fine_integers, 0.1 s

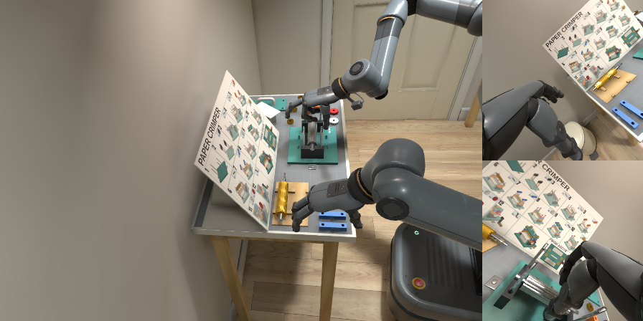R 592 -4 904, 26 1 -97, 96 10 25, 67, tips 17 -10 122, 23 31 96, 6 115 123, -11 26 84. L 478 426 998, 0 0 -100, -100 -1 0, 96, tips 17 13 122, 29 -106 123, 6 -107 125, -18 -107 121. Base. Camera 443 868 1609, 31 -65 -69, -94 -30 -14
59241,-438,90392,19775,21805,2649,6715,1673,-1044,12245,2276,3098,9594,560,11544,12302,-1149,2647,8386,47807,42620,99774,22323,-22048,22,9600,1686,1265,12195,2906,-10599,12349,560,-10691,12459,-1799,-10702,12099,0,0,0

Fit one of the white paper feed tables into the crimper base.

63246,-1909,91086,21247,20898,1944,6731,1684,-968,12280,2276,3098,9062,560,11513,12291,-1150,2751,7877,47851,42656,99768,22318,-22044,25,9600,1684,1265,12195,2906,-10599,12349,560,-10691,12459,-1799,-10702,12099,2,0,-2
